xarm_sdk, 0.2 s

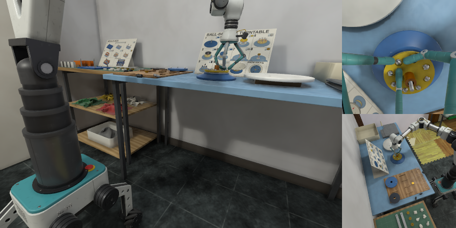R 618 -476 807, 0 0 -100, -56 83 0, 20, tips 0 -16 167, 14 8 168, -14 8 168. Base. Camera -245 -678 879, 81 49 -33, 52 -85 2
arm.set_servo_cartesian([617.7, -475.9, 806.7, 179.8, 0.0, -146.0])
arm.set_gripper_position(95)
arm.move_thumb(0.0, -16.2, 167.4)
arm.move_index(14.2, 8.3, 167.6)
arm.move_middle(-13.8, 7.9, 167.7)
base.move(0.0, 0.0, 0.0)

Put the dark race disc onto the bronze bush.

arm.set_servo_cartesian([617.6, -476.0, 809.3, 179.8, 0.0, -146.0])
arm.set_gripper_position(108)
arm.move_thumb(0.0, -17.1, 167.3)
arm.move_index(15.4, 8.4, 167.5)
arm.move_middle(-14.7, 8.2, 167.6)
